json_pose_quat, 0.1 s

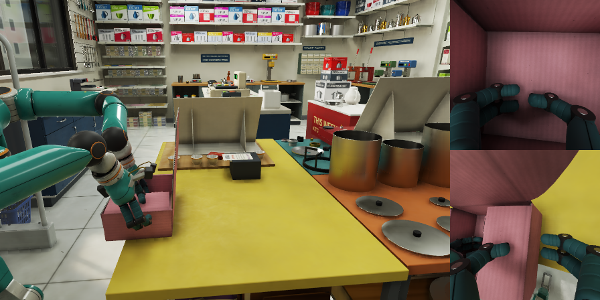R 576 -132 894, 34 42 -84, 18 -91 -39, 44, tips 0 -30 128, 12 31 131, -12 31 131. L 539 42 820, 26 9 -96, 3 -100 -8, 12, tips 0 13 125, 12 -16 130, -12 -16 126. Base. Camera 713 -809 1254, 9 95 -29, 100 -10 0
{"right": {"position": [0.576, -0.132, 0.894], "rotation": [0.212, -0.957, -0.051, -0.190], "gripper": 0.044, "thumb": [0.000, -0.030, 0.128], "index": [0.012, 0.031, 0.131], "middle": [-0.012, 0.031, 0.131]}, "left": {"position": [0.539, 0.042, 0.820], "rotation": [0.044, -0.990, -0.010, -0.132], "gripper": 0.012, "thumb": [0.000, 0.013, 0.125], "index": [0.012, -0.016, 0.130], "middle": [-0.012, -0.016, 0.126]}, "base": [0.000, 0.000, 0.000]}

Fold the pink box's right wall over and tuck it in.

{"right": {"position": [0.579, -0.119, 0.882], "rotation": [0.143, -0.971, -0.037, -0.190], "gripper": 0.045, "thumb": [0.000, -0.032, 0.131], "index": [0.012, 0.030, 0.131], "middle": [-0.012, 0.030, 0.131]}, "left": {"position": [0.537, 0.044, 0.807], "rotation": [0.046, -0.991, -0.010, -0.129], "gripper": 0.017, "thumb": [0.000, 0.016, 0.129], "middle": [-0.012, -0.017, 0.130]}}
